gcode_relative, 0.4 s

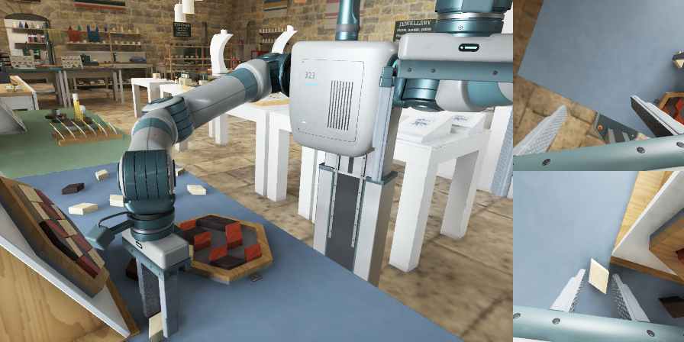R 710 51 28, 0 0 -100, -5 -100 0, 53. L 507 381 315, 0 0 -100, 40 -92 0, 128. Base. Camera 956 476 458, -71 -62 -33, -66 75 2

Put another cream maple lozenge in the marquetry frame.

T1 G91 G1 X0.3 Y0.3 Z-0.3 A0.0 B0.0 C0.0 S34.6
